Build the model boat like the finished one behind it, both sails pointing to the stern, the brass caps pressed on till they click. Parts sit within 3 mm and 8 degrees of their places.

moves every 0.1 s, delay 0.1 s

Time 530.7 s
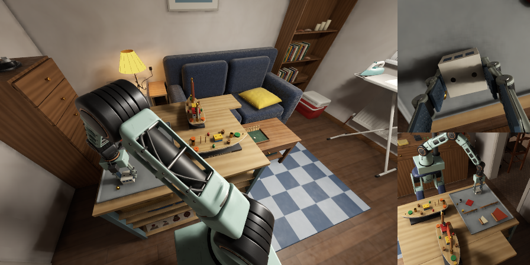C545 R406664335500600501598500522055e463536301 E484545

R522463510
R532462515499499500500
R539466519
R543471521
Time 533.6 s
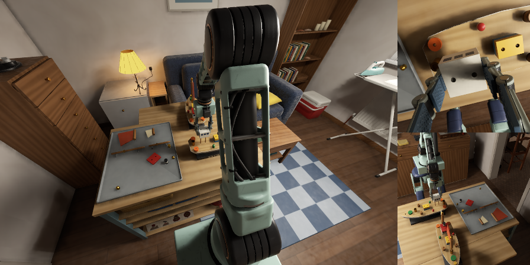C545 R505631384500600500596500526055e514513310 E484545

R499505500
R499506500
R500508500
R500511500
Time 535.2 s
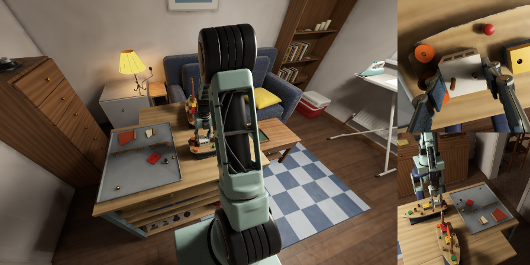C545 R505649384500600501596500526055e512520319 E484545

R500500500500500500510
R500500500500500500509
hold
hold
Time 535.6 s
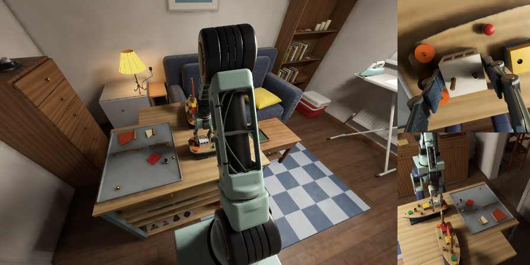C545 R505649384500600501596500526064e512520319 E484545

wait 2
R500491500
R500480500
R499467499500498500500
R495459498500496500500
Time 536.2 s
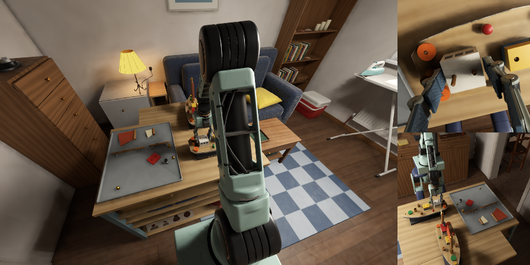C545 R505645384500600501596500526064e512518316 E484545

R485455497500494500500
R475458495499492500505
R463471492499491499500
R454484490499490500509
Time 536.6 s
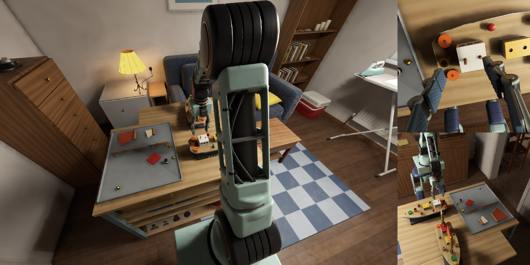C545 R499627382499600501594500535064e513512307 E484545

R448497490500488500500
R449507490500488500504
R450514490500488500500
R452519490500487500503
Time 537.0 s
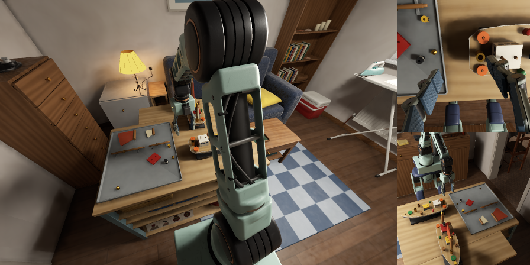C545 R475625377500600501586500552077e505513306 E484545

R453522490500487501500
R453525490500487501500
R456527490500488500500
R456530491500488500500
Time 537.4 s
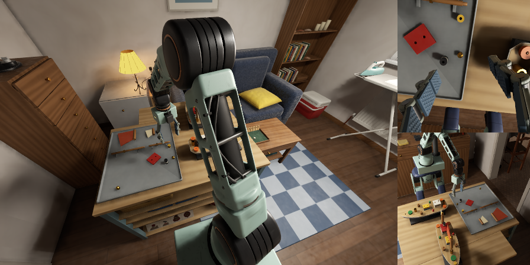C545 R458633373500600500576500565080e498517310 E484545

R458533491500488501500
R461535492500489501500
R466536493500491501500
R470537494500493501500
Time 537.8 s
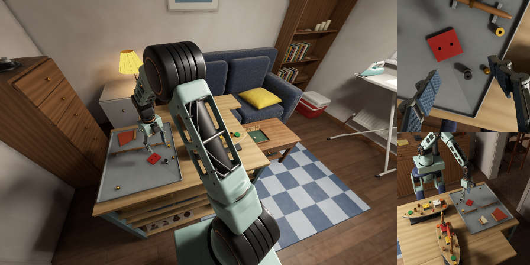C545 R438649369500600500562500579080e485529317 E484545

R481534496500495501500
R490526498501497501500
R498514499
R500504500
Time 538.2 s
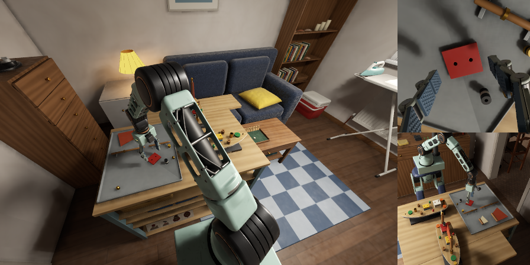C545 R431661367500600500556500583080e480535320 E484545

R500499500500500500500
R500499500
hold
hold
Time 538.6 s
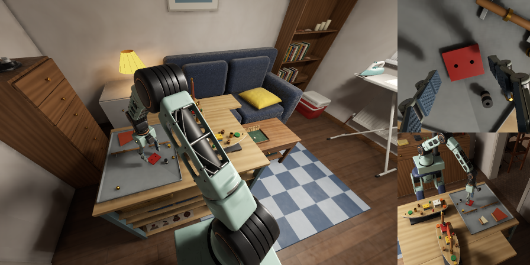C545 R431662367500600500556500583080e479536320 E484545

hold
R500506500
R500513500
R500520501
R500521500
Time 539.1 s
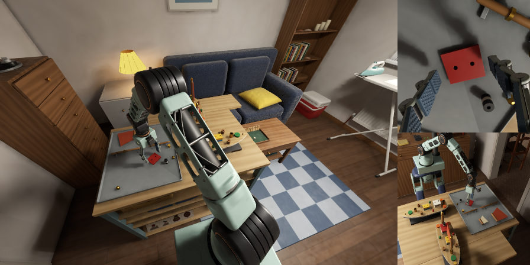C545 R431667367500600500556500583080e478539322 E484545

R500514500
R500506500
hold
R500501500
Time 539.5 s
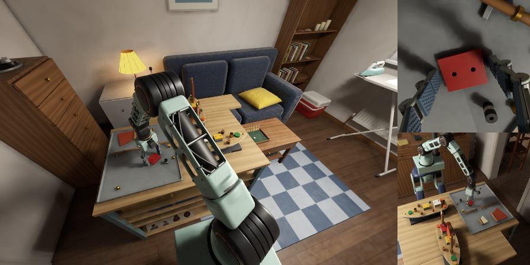C545 R431671367500600500556500583080e477541323 E484545

R499500500500500500460
R500500500500500500460
R500500500500500500460
R500500500500500500460
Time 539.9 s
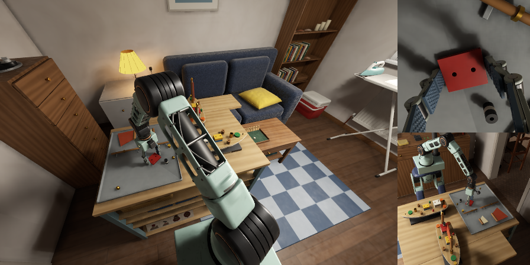C545 R431671367500600500556500583065e477541323 E484545

R500500500500500500490
R500500500500500500490
R500500500500500500490
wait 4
R500490500
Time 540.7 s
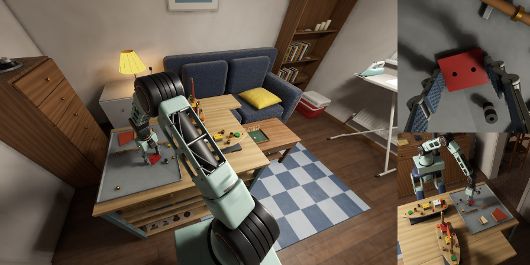C545 R431671367500600500556500583065e477541323 E484545

R500477500500501500500
R501463500500503500500
R502455500499504500500
R505448501499505500500
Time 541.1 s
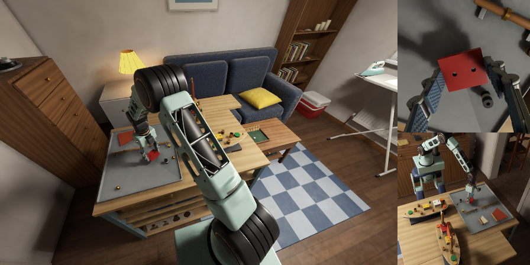C545 R431660367499600500559500581065e479536320 E484545

R507446501500506500500
R511446502500508500500
R514446503500509499500
R518447504499509499500
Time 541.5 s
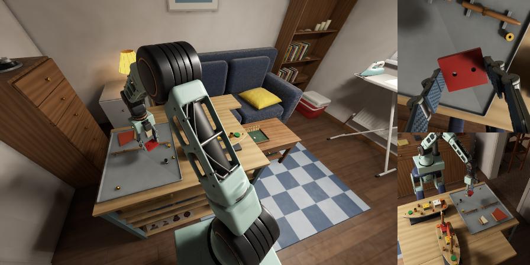C545 R435634368499600501568500574065e488522311 E484545

R521449505499509500500
R527452506500510500500
R533456507500510500500
R538462508499510499500
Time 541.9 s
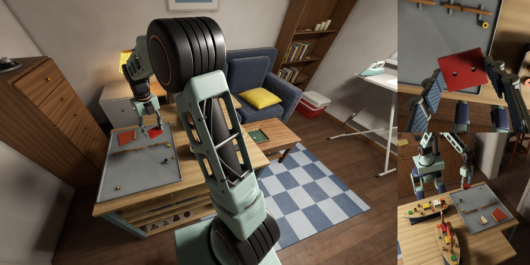C545 R447613371499600501578501563065e498514304 E484545

R544469510499510499500
R548478511500510499500
R552486511500510500500
R554496511500510500500
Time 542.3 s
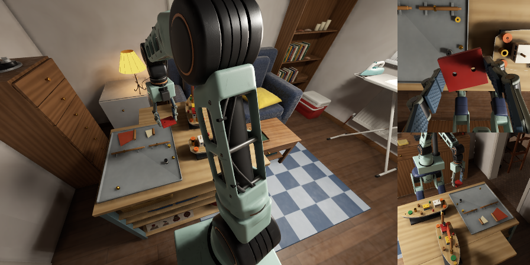C545 R467602375499600500586501551065e506509300 E484545

R554505512500509499500
R551515511500509499500
R549523511500509499500
R546530510500508499500
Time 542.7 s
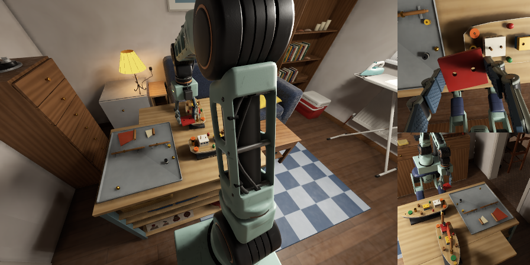C545 R487606380499600500592500540065e511508299 E484545

R540536509500507500500
R532542507500507500500
R523545505500506499500
R513539503501504499500
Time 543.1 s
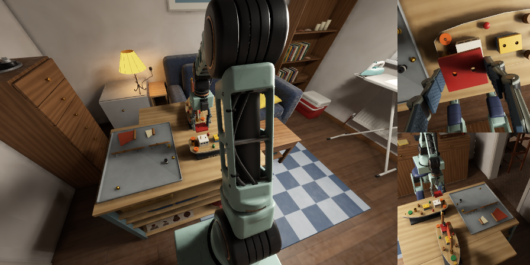C545 R504625384500600499596501529065e514512308 E484545

R505529501
R502515500
R500505500
hold
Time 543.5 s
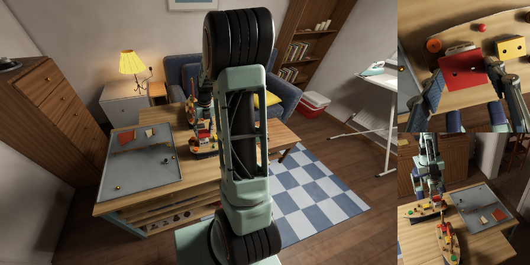C545 R505633384500600500596500527065e513514311 E484545

hold
hold
R500502500500501500500
R500505500
R500506500
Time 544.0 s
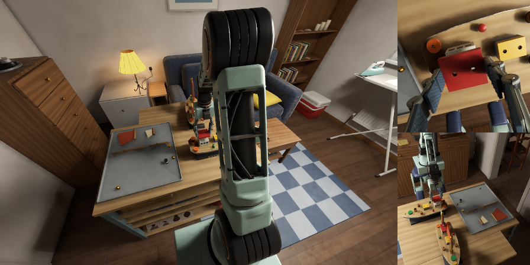C545 R505634384500600500596500526065e513514311 E484545

R500506500
R500506500e495503503
R500508500
R500509500
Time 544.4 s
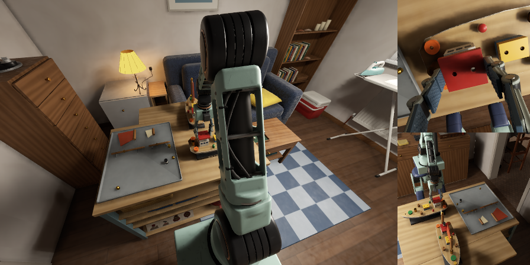C545 R505637384500600500596500526065e512515313 E484545

R501510500
R500509500
R500507500
R500504500
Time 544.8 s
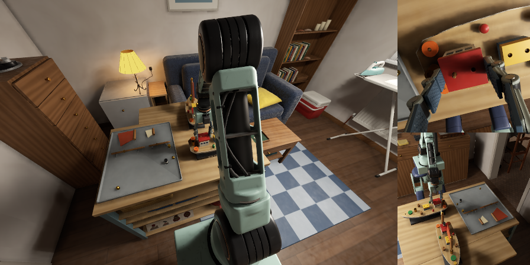C545 R505641384500600500596500526065e512516314 E484545

hold
hold
hold
R500500500499500500510
R500500500499500500509
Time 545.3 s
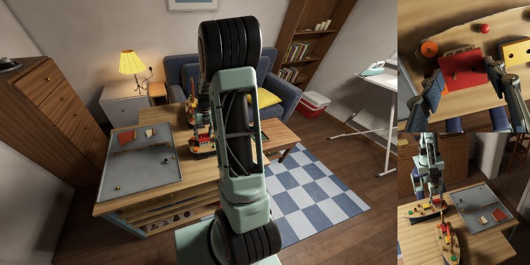C545 R505641384500600500596500526065e511517315 E484545

R500500500500500500500
hold
hold
hold
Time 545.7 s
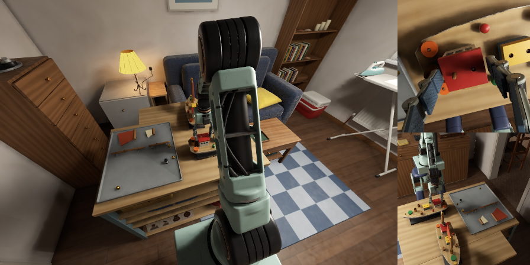C545 R505641384500600500596500526074e511517315 E484545

R500491500
R497482498500499500495
R484476493501498500500
R470476488502497500481
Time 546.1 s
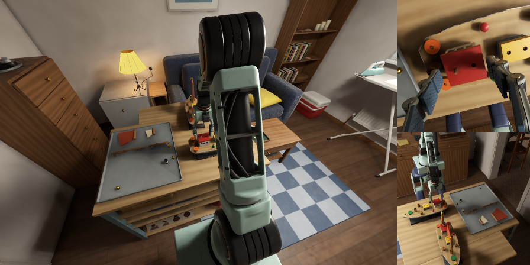C545 R502635383500600501596500528069e511514311 E484545

R459484483503495501500
R454495481503494501481
R451503480503493501500
R449508480503493502486
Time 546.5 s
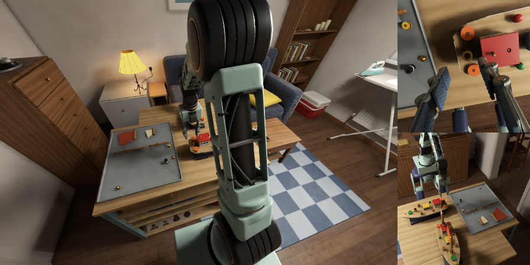C545 R483631375499600505593499536044e507511303 E484545

R452513480503493502500
R453518481503492502500
R456523482503493502500
R459528483503493503500
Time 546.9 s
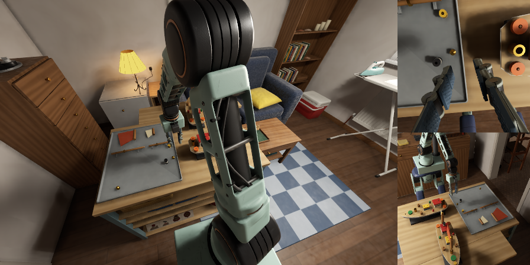C545 R466637367496599509590500544035e502511301 E484545

R465534485503494502500
R472538488503495502500
R483534493502496502500
R493526497
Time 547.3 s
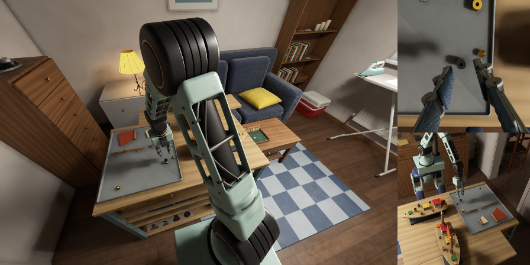C545 R452652361493599513586500552035e493516305 E484545

R499514499
R500505500
hold
hold
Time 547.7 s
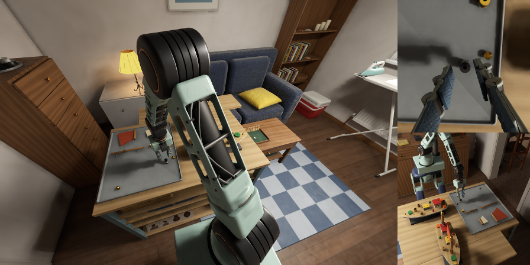C545 R451658361492599513585500553035e490520308 E484545

R500506500
R500513500
R500518500
R500518500
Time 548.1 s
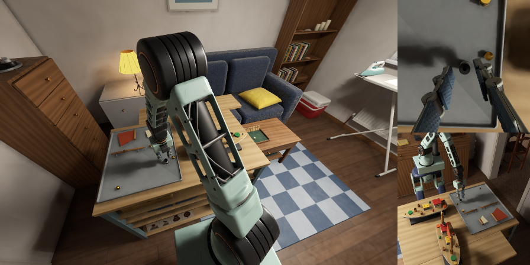C545 R451662361491599513585500552035e488522310 E484545

R500518500
R500517500
R501512500
R500505500
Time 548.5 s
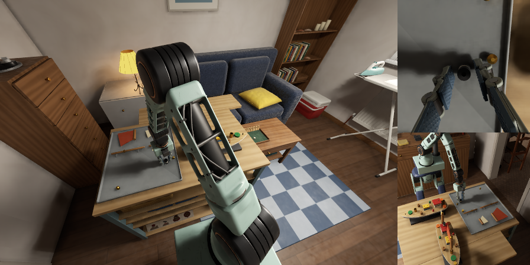C545 R451669361491599513585500552035e486526314 E484545

hold
hold
R500500500500500500465
hold
hold
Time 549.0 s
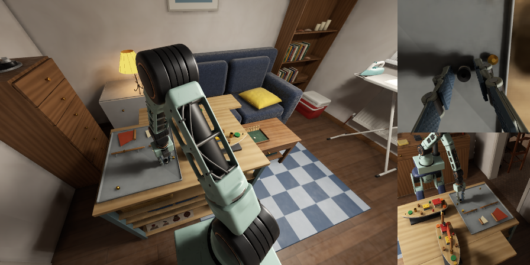C545 R451669361491599513585500552032e485526314 E484545

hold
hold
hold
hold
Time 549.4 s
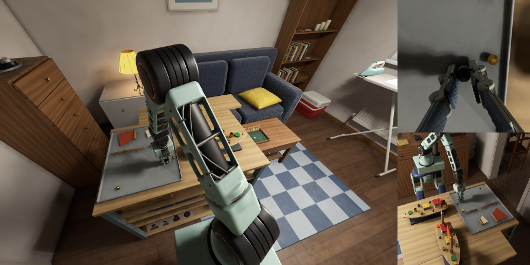C545 R451669361491599513585500552018e485526314 E484545

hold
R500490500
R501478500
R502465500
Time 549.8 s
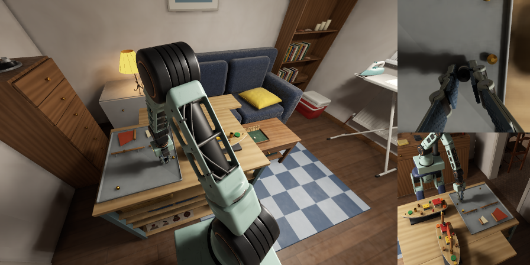C545 R451667361491599513585500552018e486525313 E484545

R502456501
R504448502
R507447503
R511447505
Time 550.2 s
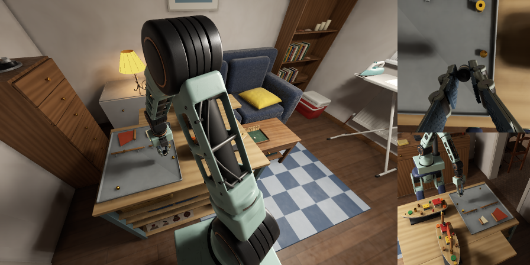C545 R452647361491599513585500553020e494516304 E484545

R515448507
R521450509
R527454512500501500500
R535462515
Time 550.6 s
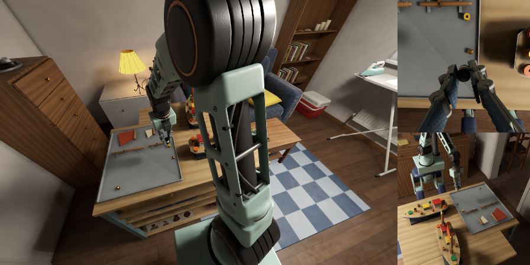C545 R462622366491599514585501552018e507506292 E484545

R541470517500501499500
R546482520
R549494521
R549507521500501500500
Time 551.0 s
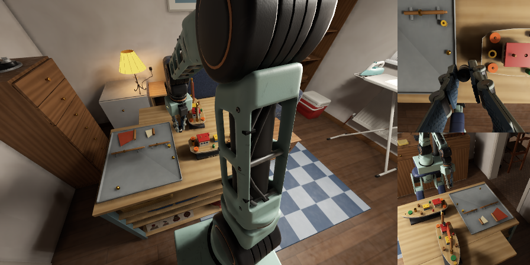C545 R481613374491599514586500552018e514505290 E484545

R547517520
R542528518
R535534515500500499500
R522533509
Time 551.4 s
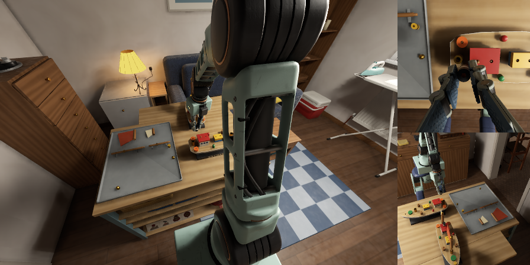C545 R499624382491599513586501551018e516508299 E484545

R510527504
R503515501
hold
hold
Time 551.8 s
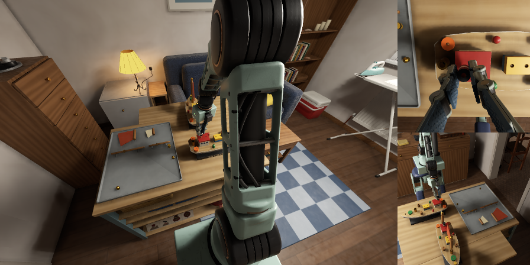C545 R502631383492599513586500551018e516510303 E484545

hold
hold
R499503500
R499505500501500501500
R500506500
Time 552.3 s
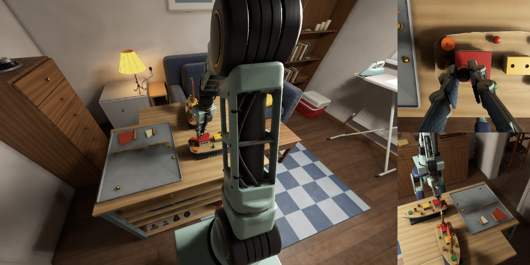C545 R501633383491599514586501551018e516510304 E484545

R501506500
R500507500
R500507500
R500507500
